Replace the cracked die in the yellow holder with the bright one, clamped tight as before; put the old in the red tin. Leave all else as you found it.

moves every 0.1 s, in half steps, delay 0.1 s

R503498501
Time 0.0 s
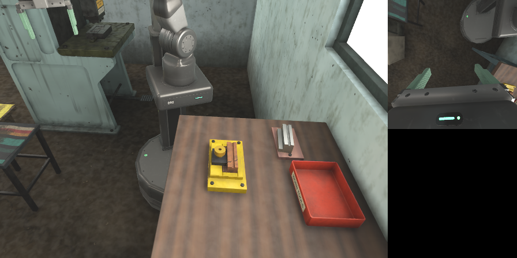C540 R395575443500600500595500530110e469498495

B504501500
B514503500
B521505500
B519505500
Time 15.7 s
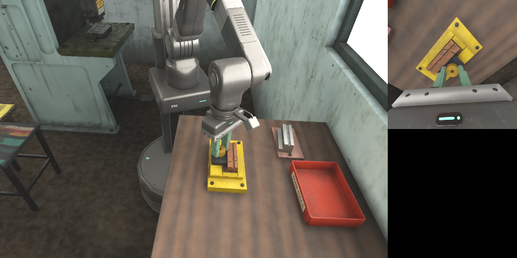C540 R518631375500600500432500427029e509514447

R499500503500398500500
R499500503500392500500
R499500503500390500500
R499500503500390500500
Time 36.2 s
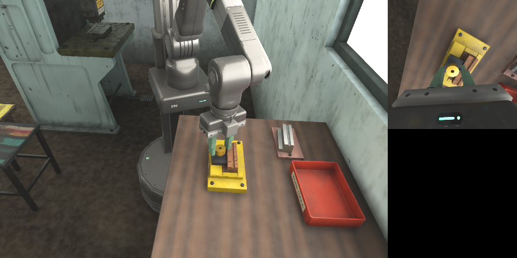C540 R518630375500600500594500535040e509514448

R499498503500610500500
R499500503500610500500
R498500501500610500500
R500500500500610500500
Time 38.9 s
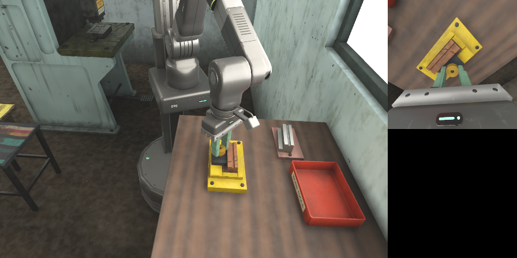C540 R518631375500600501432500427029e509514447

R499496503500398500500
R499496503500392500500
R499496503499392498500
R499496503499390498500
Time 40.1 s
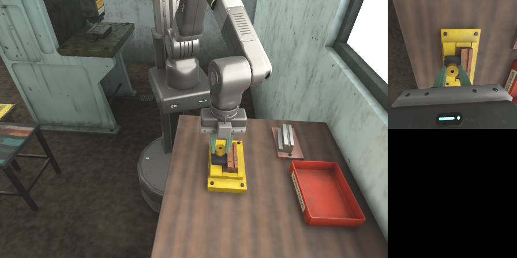C540 R518630375500600500599500510029e509514448

R499494503500390500500
R499494503500390500500
R499494503500390500500
R499494503500390500500
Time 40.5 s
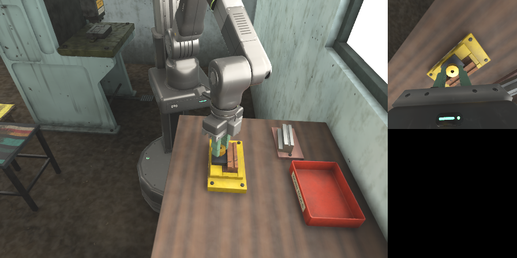C540 R518630375500600500551500586029e509514448

R499492503500390500500
R499492503500390500500
R499492503500390500500
R499492503500390500500
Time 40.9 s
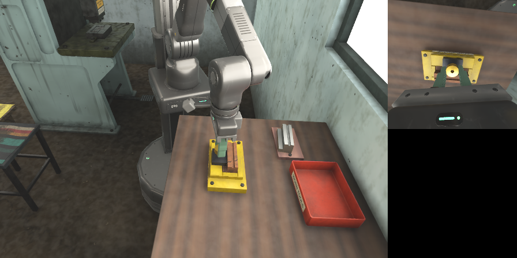C540 R518630375500600500480500598029e509514448

R499492503500390500500
R499492503500390500500
R499492503500392500500
R499492503500408500500
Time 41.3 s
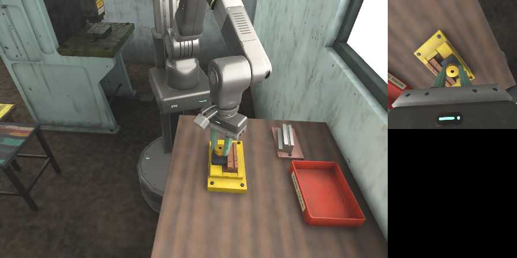C540 R518630375500600500410500543029e509514448

R499492503500430500500
R499492503500460500500
hold
hold
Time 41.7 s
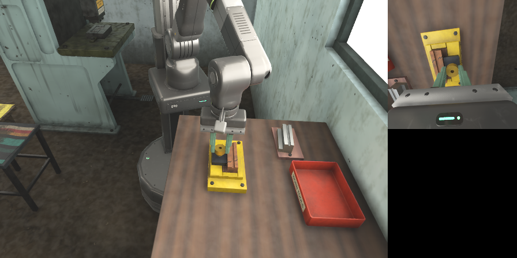C540 R518630375500600500401500511029e509514448

hold
R499492503500500500511
hold
hold
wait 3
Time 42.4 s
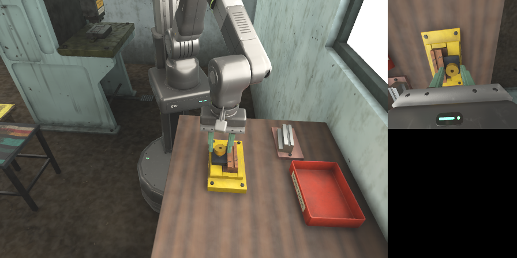C540 R518629376500600500401500510040e508514448

R500500500500516500500
R500498500500542500500
R499498503500570500500
R499500503500594500500
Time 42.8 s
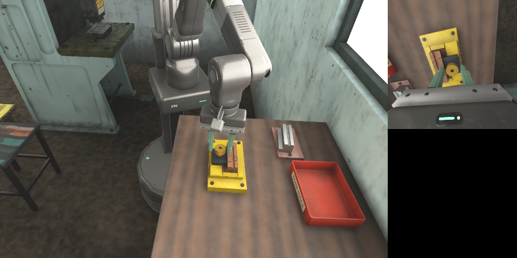C540 R518629375500600500403500525040e509514448

R499500503500606500500
R500500500500610500500
R500498500500610500500
R499498503500610500500
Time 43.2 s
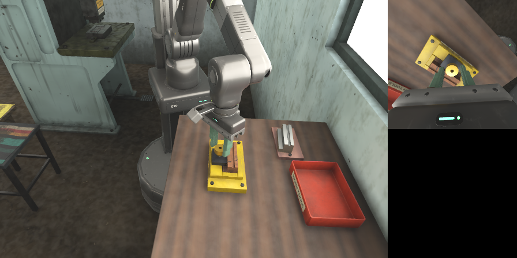C540 R518630375500600500447500585040e509514448

R499498503500610500500
R501500502500610500500
R501500502500610500500
R499500503500610500500
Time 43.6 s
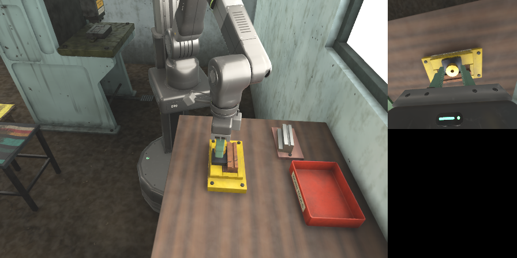C540 R518630375500600500537500593040e509514448

R499498503500608500500
R498498501500610500500
R500498500500610500500
R501500502500610500500
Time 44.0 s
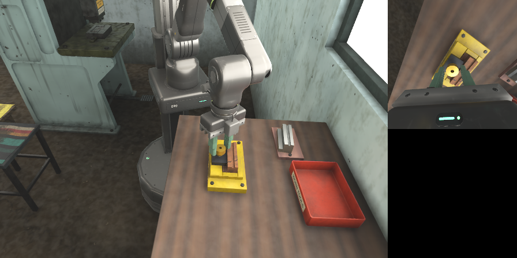C540 R518630375500600500594500535040e509514448

R499500503500610500500
R499500503499610498500
R499498503499610498500
R499498503500610500500
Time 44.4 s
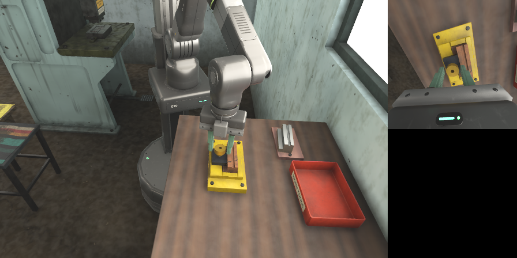C540 R518630375500600500593500464040e509514448

R500500500500610500500
R500500500500610500500
R499498503500610500500
R499498503500610500500
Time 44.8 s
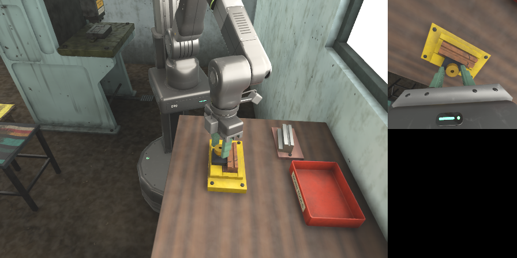C540 R518630375500600500526500403040e509514448

R501498502500610500500
R501500502500610500500
R499500503500600500500
R499500503500582500500
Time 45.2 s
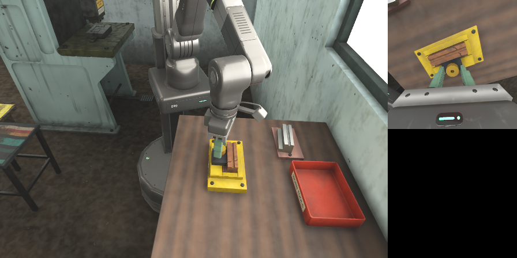C540 R518630375500600500447500415040e509514448

R498498501500554500500
R500498500500524500500
hold
hold
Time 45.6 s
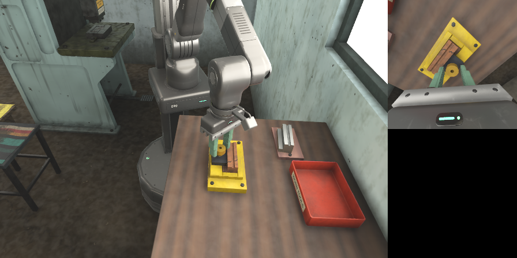C540 R518630375500600501422501438040e509514447

R499498503498500501460
hold
hold
hold
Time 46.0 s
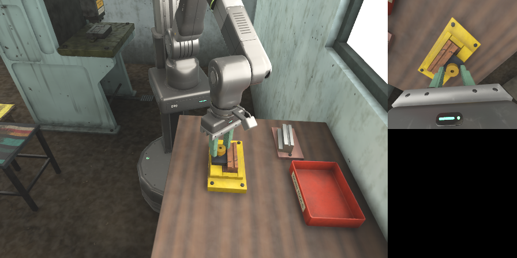C540 R518630375500600500422500438040e509514448

hold
hold
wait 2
R499500503500472500500
R499500503500440500500
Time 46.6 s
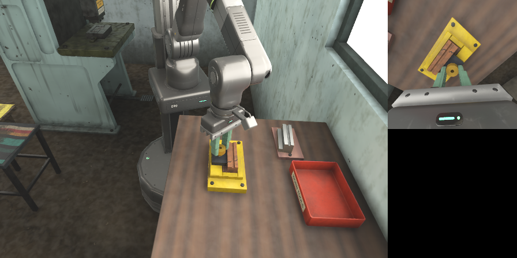C540 R518630375500600500427500431029e509514448

R501498502500416500500
R501498502500400500500
R498498501500392500500
R499498503500390500500
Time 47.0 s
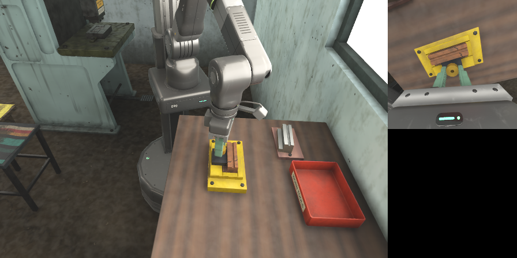C540 R518630375500600500480500402029e509514448

R501498502500390500500
R501498502500390500500
R499498503500390500500
R499496503500390500500
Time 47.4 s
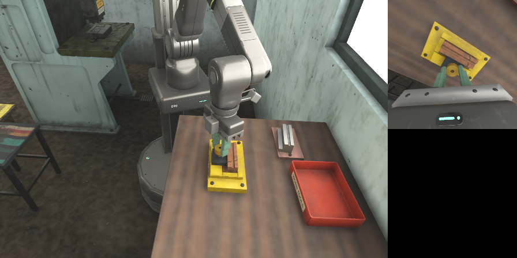C540 R518630375500600500567500426029e509514448

R499496503500390500500
R499498503500390500500
R499498503500390500500
R499498503501390502500
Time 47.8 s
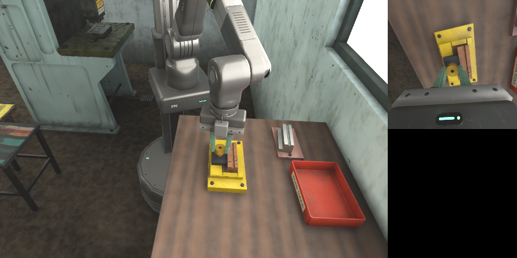C540 R518630375501600500599499490029e509514448

R499496503501390502500
R499496503500390500500
R499496503500390500500
R499498503500390500500
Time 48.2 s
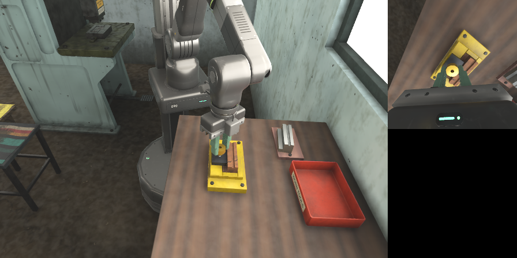C540 R518630375501600500574500567029e509514448

R499498503500390500500
R499498503500392500500
R499496503500392500500
R499496503498390501500
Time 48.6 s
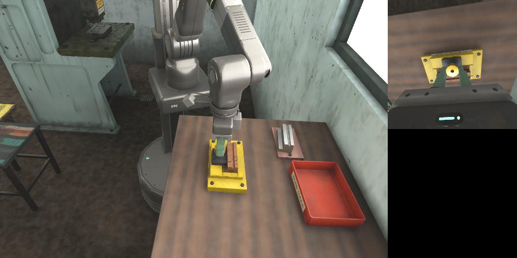C540 R518629375501600501491500600029e508514448

R498498501498390501500
R498498501500390500500
R499498503500390500500
R499496503498392501500
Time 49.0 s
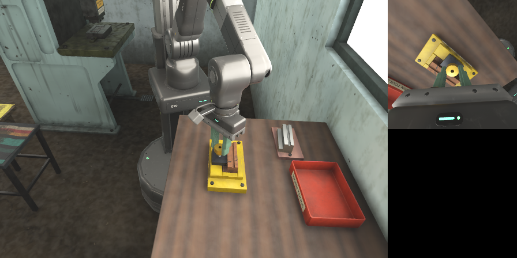C540 R518629375500600501427500568029e508514448

R501496502498408501500
R501498502500430500500
R498498501500460500500
R498498501
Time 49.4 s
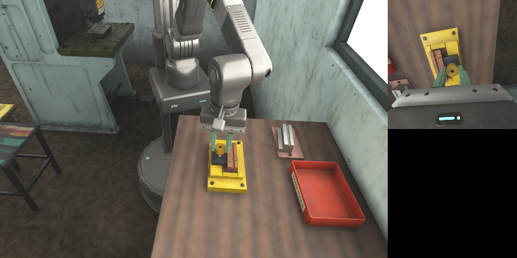C540 R518629375500600500401500513029e509514448

hold
hold
R501482502
R499466503500502500500
R494458507500510500500
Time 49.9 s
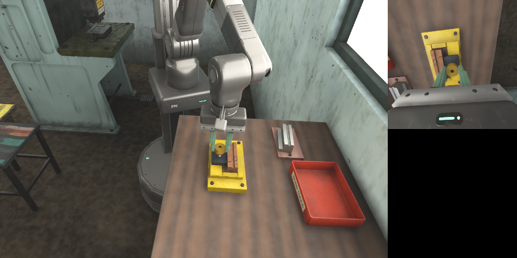C540 R518628375500600500401500511029e508513449

R484458513500522500500
R467470526500530500500
R452484537500534500500
R446498542500536500500
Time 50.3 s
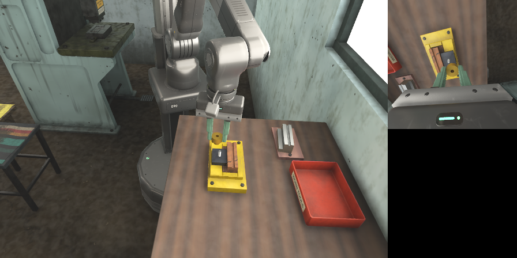C540 R513620379500600500404500528029e504508456

R448512541500538500500
R460528534500538500500
R471540525500538500500
R481546516500536500500
